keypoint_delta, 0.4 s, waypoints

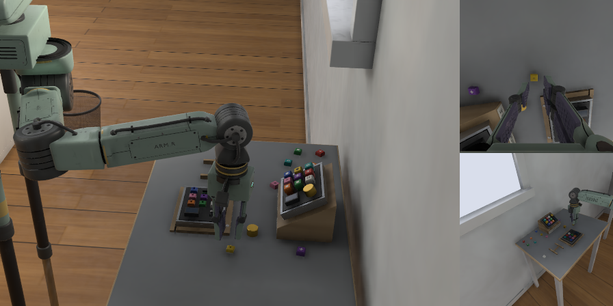R 15 836 1069, -1 100 1, -97 -1 24, 26. Base. Camera 1694, 1 52 85, 100 -2 0

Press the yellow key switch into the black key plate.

R503506492501499498501500499 B500500500
